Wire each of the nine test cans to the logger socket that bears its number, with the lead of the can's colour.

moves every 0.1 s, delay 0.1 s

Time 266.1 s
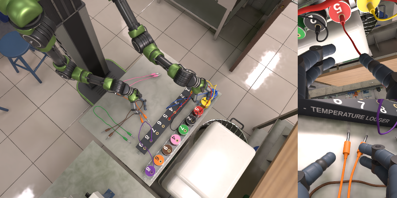C570 R491832351544557431436466431036t500473646i512526647m488526646e374795408 L579786353535585460589482541036t500527645i512474646m488474646e492762435

L493499499500500503500t500498500i500503500m500503500
L486498497501500506500t500489497i500509498m500509498
L479497496501500509500t500479492i500517495m500517495
L471496493501500512500t500503501i500498501m500499501
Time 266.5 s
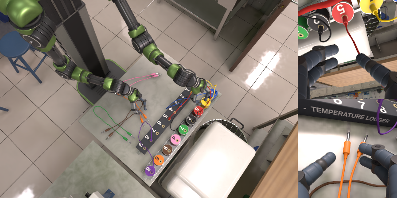C570 R491832351544557431436466431036t500473646i512526647m488526646e374795408 L577786353532586460590485541026t500522644i512479646m488478646e492762434

L465496492501500514500t500509503m500494502
L462495490501500516500
L460495490501500517500
L460495490501500518500
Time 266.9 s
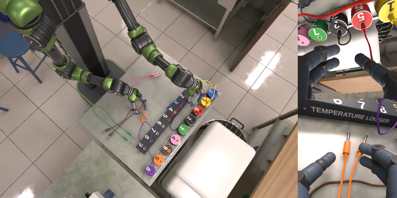C570 R491832351544557431436466431036t500473646i512526647m488526646e374795408 L566785350519590462591498541025t500522645i512479646m488479646e491760432

L459495490501500519500
L461492488501500519500
L463490487501500520500
L465487485501500521500
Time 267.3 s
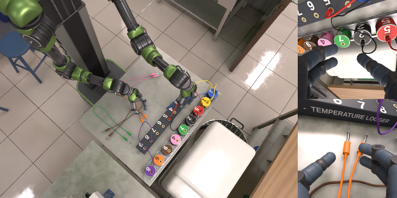C570 R491832351544557431436466431036t500473646i512526647m488526646e374795408 L552784346500593463589517542029t500524645i512477647m488478646e491756428

L467484483501500522500
L470480482501500519500
L473477482501500516500
L478476483500501510500
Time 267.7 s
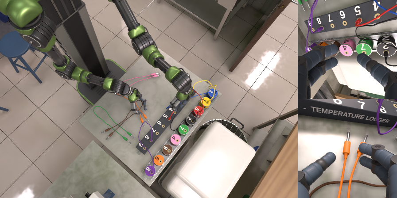C570 R491832351544557431436466431036t500473646i512526647m488526646e374795408 L540779341477591464583537542029t500524645i512477647m488478646e493748423

L483477486
L489482490500500502500
L493488494
L496493497
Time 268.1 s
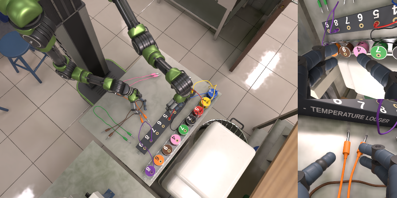C570 R491832351544557431436466431036t500473646i512526647m488526646e374795408 L534772335469588465579544542029t500524645i512477647m488478646e493740418

hold
L499498501
hold
hold
R503500498500498500500t500506500i500495500m500495500
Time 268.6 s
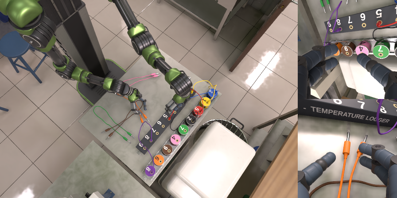C570 R491832351544557431436466431036t500473646i512526647m488526646e374795408 L533770334469588465579545542029t500524645i512477647m488478646e493739417

R506502494500497500500
R508503491501496500500t500506500i500495500
R509503491501496500500t500505500i500495500m500495500
R509502491501496500500i500496500m500495500
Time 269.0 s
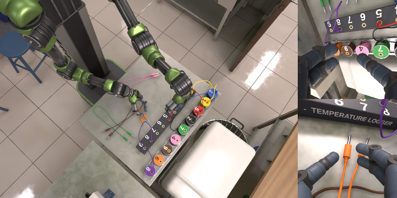C570 R492833350546557432438467429027t500478646i512522647m488522646e375795408 L533770334469588465579545542029t500524645i512477647m488478646e493739417

R508503491500496501500t500509497i500493498m500494499
R506506494500497501500t500501500i500498500m500498500
R503509497t500499500
R500511500
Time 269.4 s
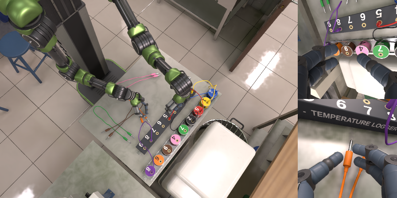C570 R495834346549558435441467426015t500484645i512516646m488517646e379794406 L533770334469588465579545542029t500524645i512477647m488478646e493739417

R499510501
R498508500
R497505499
hold
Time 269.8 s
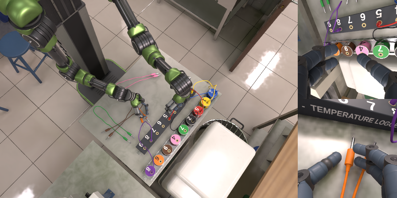C570 R496837346549558435441467426018t500482645i512517647m488517646e379794406 L533770334469588465579545542029t500524645i512477647m488478646e493739417

hold
hold
Rt500501501i500497500m500498500
Rt500503501i500495500m500496500
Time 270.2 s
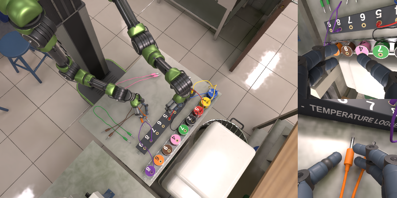C570 R495837346549558435441467426018t500483645i512517647m488517646e379794406 L533770335469588465579545542029t500524645i512477647m488478646e493738417

R497504500t500503501i500495500
Rt500504500i500495500m500495500
Rt500504500i500495500m500495500
Rt500499500i500495500m500498500
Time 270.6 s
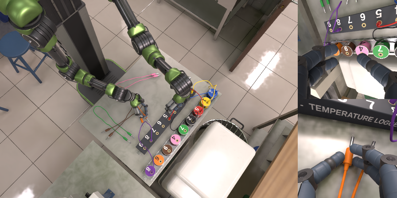C570 R495837346549558435441467426008t500488645i512512647m488514647e379794406 L533770334469588465579545542029t500524645i512477647m488478646e493738417

Ri500495500m500501500
Ri500494500m500501500
Rt500507498i500495498m500493498
Rt500516493i500489494m500485494
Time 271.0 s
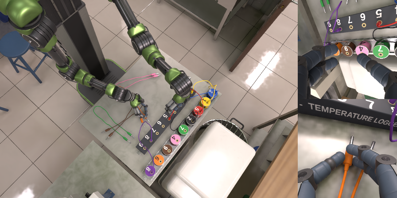C570 R495837346549558435441467426005t500488645i512506647m488514647e379794406 L533770334469588465579545542029t500524645i512477647m488478646e493738417

Rt500524487i500484490m500478490
Rt500520489i500487492m500478490
Ri500490494m500476489
Rt500516491
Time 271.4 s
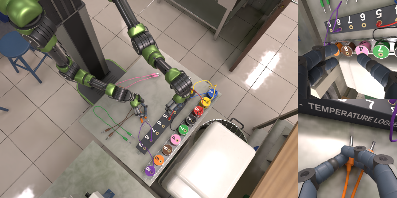C570 R495837346549558435441466426000t500494642i512499642m488514647e379794406 L533770334469588465579545542029t500524645i512477647m488478646e493739417

Rt500516492
hold
hold
R499499502502501500500 L499499504499497500500
R499495503504502500500 L500500507497493501500
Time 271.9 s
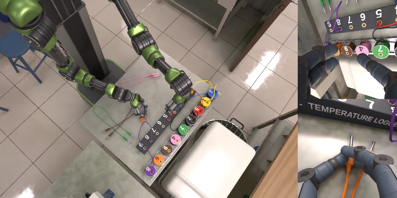C570 R495837346549558435441466426000t500493643i512499642m488514647e379794406 L533770334469588465579545542029t500524645i512477647m488478646e493739417

R500487505508505500500 L500501515493486501500
R502477506512507500500t500514493i500493496m500477489 L501503522489479502500
R503467507517511500500t500508497i500497499m500482492 L502505530485472503500
R504459506521514500500t500503500i500501501m500486495 L503506535482466504500
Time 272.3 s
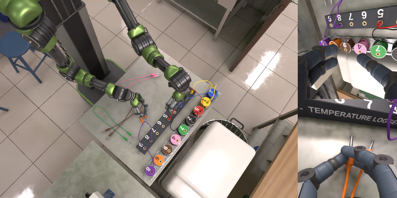C570 R495834347546563437438472427000t500493643i512499642m488514647e380794406 L533770338474585455572548550029t500524645i512477647m488478646e492747422

R504452503527518500500m500486494 L503507538480462505500
R505449499531520500500t500505499 L503508538479460506500
R508447493534522500500t500507497i500499499 L502508539479459507500
R512449487535523501500 L502508539479458509500
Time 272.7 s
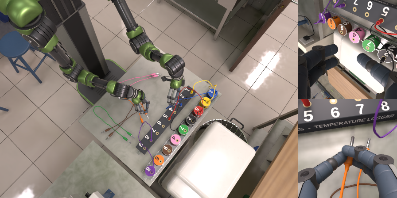C570 R496822348537577448427490433000t500491645i512500644m488513647e388794402 L535772347491574433549562561029t500524645i512477647m488478646e487767437

R518453481536524501500 L503509539480457512500
R522458476536524501500 L503509539481457514500
R526465471536524500500 L503510539482457515500
R529472467536524500500t500509496i500498499m500486494 L503510540482456516500
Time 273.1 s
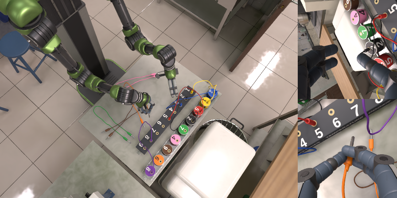C570 R501804343525594479410515460000t500491644i512500643m488513646e404788390 L537775362525554420504582557029t500524645i512477647m488478646e479781452

R532482464536523500500 L503510539481456517500
R534491462536523500500t500511495i500496498m500484493 L503510539481456517500
R533503463536523500500t500513494i500494497m500482492 L503510539480456518500
R530514466535523500500t500516492i500493496m500480491 L504511539480457518500
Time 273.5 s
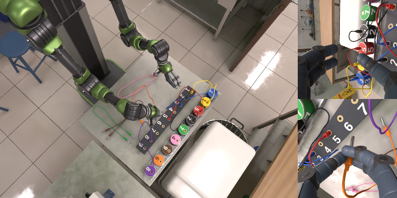C570 R512798332524596514403525495000t500491644i512500643m488513646e418778374 L539779375555546430464589530029t500524645i512477647m488478646e471788463

R523526473531521500500t500518491i500492496m500478490 L504511539480457520500
R516535480526519500500t500520490i500491495m500476489 L504512539480457521500
R509538489518514500500t500519490 L505512539479457522500
R504535495512509499500 L505512539479458523500
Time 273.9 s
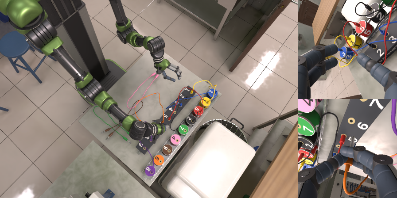C570 R521804322531585543406520528000t500492644i512498642m488513647e424767362 L542783388575547453440579485029t500524645i512477647m488478646e464791472

R501527499507505499500i500491495m500475488 L506512539479459525500
R500518499t500516492i500493496m500477489 L506512539479460526500
R499509500501502500500t500510496i500497499m500481492 L507512539479460527500
Rt500505498i500501501m500485494 L507512539479461528500
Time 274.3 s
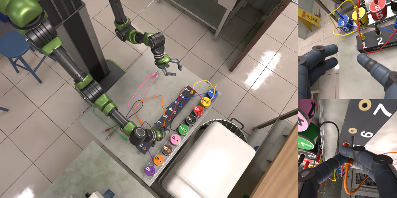C570 R523814321535579550409517538000t500493644i512498642m488513647e425765360 L544787400577559475439556444029t500524645i512477647m488478646e462793477

L507513539478463528500
L506513538479465528500
Rt500507497 L506512535481469526500
L505509530484474522500
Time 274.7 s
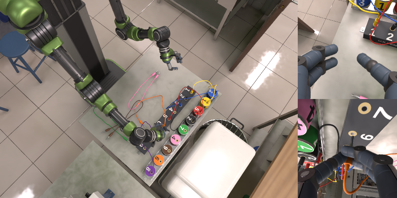C570 R523815320536579550409516539000t500491645i512499643m488513647e425765360 L546792414562578490460520410029t500524645i512477647m488478646e462793480

L504507522488481516500
L502504514492488511500
L501502508496494506500
hold
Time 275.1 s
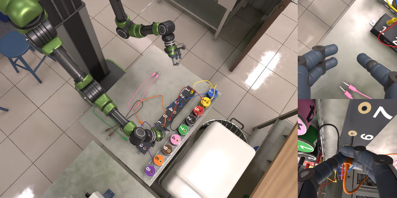C570 R523815320536579550409516539000t500491645i512499643m488513647e425765360 L548795423543590490486495401029t500524645i512477647m488478646e463793483

hold
hold
R500500501498497498500
R500501502496494497500
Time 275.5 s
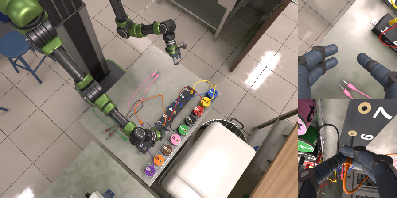C570 R523815320536579550409517539000t500491645i512499643m488513647e425765360 L548796424540591489490493401029t500524645i512477647m488478646e463793483

R499502502495491496500 L499499500
R499503502495491496500
R500504504496494497500
R501504505498497498500
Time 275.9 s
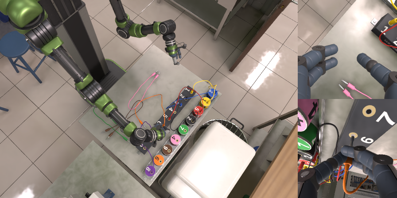C570 R523816321534580549407522529000t500491645i512499643m488513647e426764359 L548796424540591489490493401029t500524645i512477647m488478646e463793483

R501504506
R500504504
R499506503
R499506501
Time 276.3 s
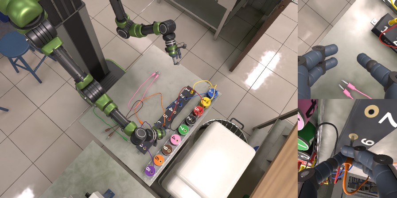C570 R524818322535580548407524527000t500491645i512499643m488513647e426764360 L548796424540591489490493401029t500524645i512477647m488478646e463793483

R499506500
R499504500
R499504500
R498504500
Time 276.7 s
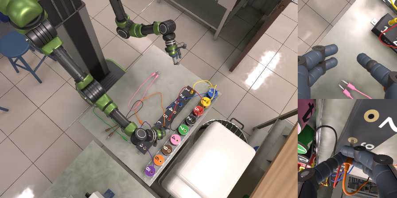C570 R524821322535580548407524527000t500491645i512499643m488513647e426764359 L548796424540591489490493401029t500524645i512477647m488478646e463793483

R498505500
R499505501t500508497i500499499m500485494
R499507501t500511495i500497498m500483492
R499507501t500513494i500495497m500482492
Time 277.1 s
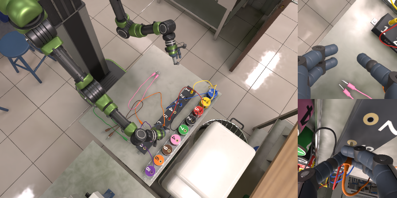C570 R523822322535580548407524527000t500491645i512499643m488512646e427763359 L548796424540591489490493401029t500524645i512477647m488478646e463793483

R499506501t500516493i500494497m500480491
Rt500518491i500492496m500479490
Rt500519490i500491495m500477489
Rm500477488
Rt500519490
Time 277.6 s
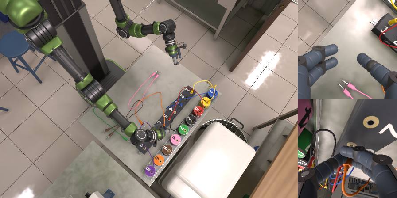C570 R523823322535580548407524527000t500492644i512497642m488512646e427762358 L548796424540591489490493401029t500524645i512477647m488478646e463793483

hold
R499501501t500510496i500496498m500488495
R499500501t500499500i500500501m500500501
R499497502499501501500t500498500i500502500m500501500
R499493503498502504500t500497500i500503500m500502500
R500489505498504505500t500497499i500504499m500503499
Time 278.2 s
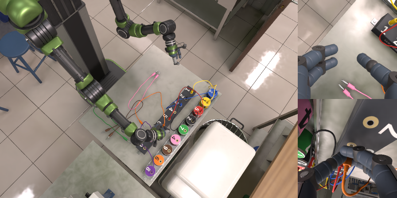C570 R523823322535581548407524528000t500490645i512498643m488513647e427763359 L548796424540591489490493401029t500524645i512477647m488478646e464793483

R501485505497505506500t500498500i500504500m500503500
R500488505497505505500m500503500
R500492503m500501500
R499496501t500498500i500508502m500498500
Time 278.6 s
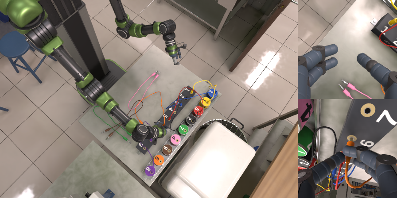C570 R524819323532584544407518532005t500487644i512502642m488516646e426766362 L548796424540591489490493401029t500524645i512477647m488478646e463793483

Rt500498501i500510503
Rt500497501i500510503m500498500
Ri500507503
Rt500503500i500500502m500496500
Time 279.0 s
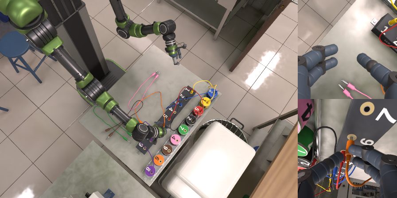C570 R524819323531585543407518533010t500486645i512510645m488515646e426767363 L548796424540591489490493401029t500524645i512477647m488478646e463793483

Rt500504500m500495500
R499500501t500504500i500496500
Rt500504500i500495500m500495500
Rt500504500i500495500m500495500
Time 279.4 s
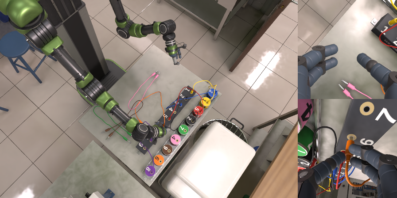C570 R524819323531585543407518533005t500489645i512510647m488511646e426767363 L548796424540591489490493401029t500524645i512477647m488478646e463793483

Rt500504500i500495500m500495500
Rt500502500i500496500m500500499
Rt500514492i500489494m500488494
Rt500529481i500476486m500475486
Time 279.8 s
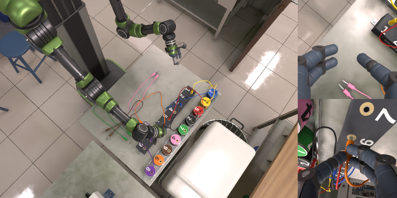C570 R524819323531585543407518533000t500491646i512507647m488509647e426767363 L548796424540591489490493401029t500524645i512477647m488478646e463793483

Rt500531479i500475485m500472485
Rt500523486i500484491m500476488
R499502500t500516492i500490495m500480491
R499506500t500513493i500492496m500482492
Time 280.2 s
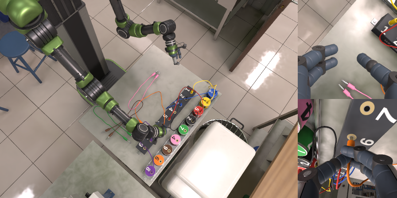C570 R524819323531585543407518533000t500497642i512499643m488509647e426767363 L548796424540591489490493401029t500524645i512477647m488478646e463793483

R498511500t500516492i500490495m500480491
R498515501t500520488i500487492m500477488
R498518502500500501500t500523485i500483490m500474486
R498519503t500526482i500481488m500471484
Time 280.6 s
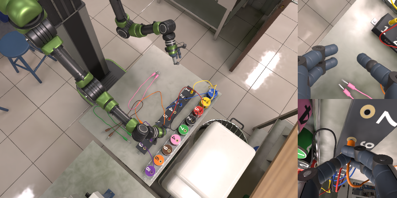C570 R524821323532584543407518533000t500496643i512500644m488509647e426766362 L548795425540591489490493401029t500524645i512477647m488478646e463793483

R498516503t500529479i500478486m500468481
R497516503t500531475i500477484m500466478
R498510502
R498503501t500531476
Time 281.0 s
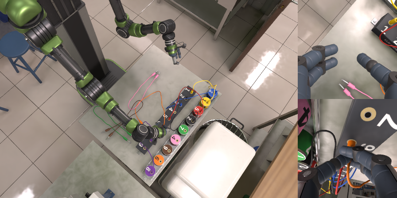C570 R524822323532584544407518533000t500497642i512496642m488510647e427765361 L548795425540591489490493401029t500524645i512477647m488478646e464793483

R498497501i500481486
R497493501
hold
R497494502
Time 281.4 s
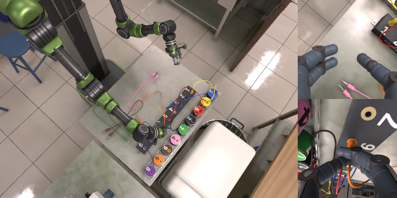C570 R524822323531585544407517533000t500500640i512493640m488510647e427766362 L548796424540591489490493401029t500524645i512477647m488478646e464793483

Rt500527479i500484489m500465478
hold
hold
R498497501m500466479
R498499501t500516489i500495496m500476486
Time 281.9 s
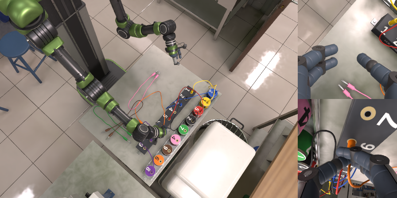C570 R524822323531585543407517533000t500500640i512493640m488510648e426767363 L548796424540591489490493401029t500524645i512477647m488478646e463793483

R497500501t500493501i500516504m500498496
R497499501t500475505i500530506m500514499
R497494500t500472505i500531506m500518499
R497487498t500469506m500519500
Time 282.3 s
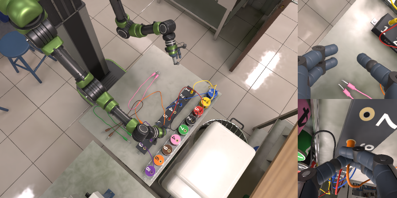C570 R524822323531585543407517533000t500497640i512498640m488511646e426766362 L548796424540591489490493401029t500524645i512477647m488478646e463793483

R495475495t500487502m500509500
R491464494497498500500t500497500
R481459499489492499500t500503500m500499500
R471460508479485498500
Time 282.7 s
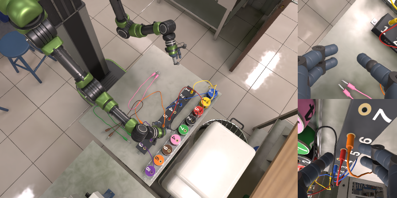C570 R522815322531585543407517532039t500470646i512525646m488527646e425767362 L548796424540591489490493401029t500524645i512477647m488478646e463793483

R464471518471479498500
R461482524466475498500
R459492527463473498500
R459498528462472497500
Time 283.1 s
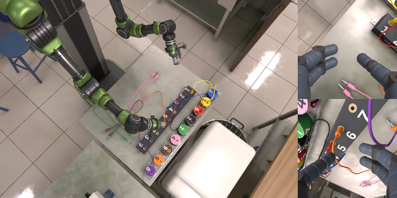C570 R512804325526594522403525506036t500473646i512526647m488526646e418776370 L548796424540591489490493401029t500524645i512477647m488478646e463793483

R459504528462472497500
R460510527462472498500
R462516526462472498500
R463521525462472498500
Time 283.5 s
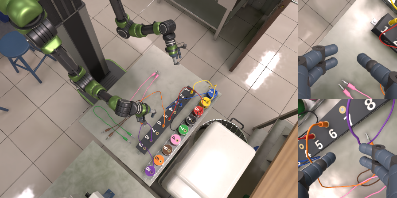C570 R498805334527595486409521464036t500473646i512526647m488526646e404787385 L548796424540591489490493401029t500524645i512477647m488478646e464793483

R465526524462472498500
R467530522462472497500
R470534518463473497500
R474538513464474497500
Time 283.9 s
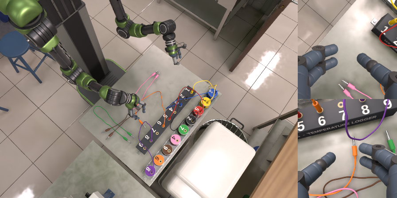C570 R487813341539581457427498432036t500473646i512526647m488526646e385794401 L548796424540591489490493401029t500524645i512477647m488478646e464793483

R485540504469478498500
R497540496477483499500
R505531491485490499500
R506522491492494499500
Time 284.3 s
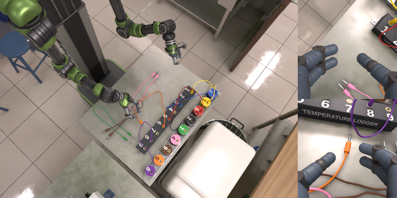C570 R481826343555561442447472420036t500473646i512526647m488526646e371794411 L548795424540591489490493401029t500524645i512477647m488478646e464793483

R504511494
hold
hold
hold
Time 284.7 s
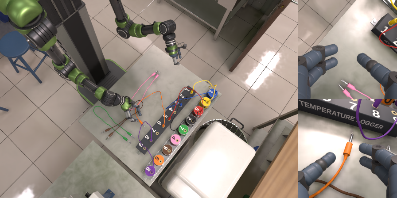C570 R483832341558556441451467419036t500473646i512526647m488526646e372794410 L548796424540591489490493401029t500524645i512477647m488478646e464793483

hold
hold
hold
R505506495501504501500t500504500i500496500m500497501
R511512490501507502500t500505500i500495500m500496500
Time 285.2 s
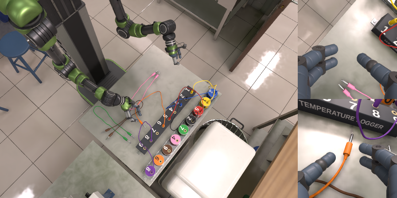C570 R483832341558557441451467419036t500473646i512526647m488526646e372794410 L548796424540591489490493401029t500524645i512477647m488478646e464793483

R514516487501507502500t500505500m500496500
R512516488t500505500i500495500m500495500
R507511492t500505500i500495500m500495500
R502507497t500505500i500495500
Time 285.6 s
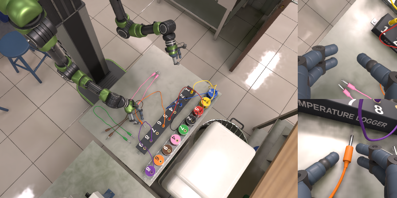C570 R488837336553558438446466423024t500480645i512521647m488522646e377795407 L548796424540591489490493401029t500524645i512477647m488478646e464793483

Rt500504501i500495500m500495500
Rt500503501i500495500m500495500
R498504499t500503501i500495500m500495500
Rt500503501i500495500m500495500
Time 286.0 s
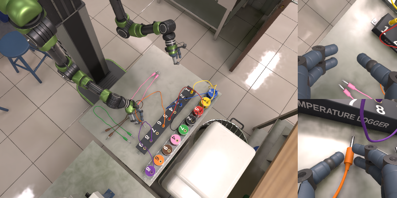C570 R488837336553558438446467423011t500487645i512515647m488516647e378794406 L548796425540591489490493401029t500524645i512477647m488478646e464793483

R498503499t500503501i500495500m500495500
Rt500498501i500495500m500500499
Ri500495500m500501500
R498502500i500495500
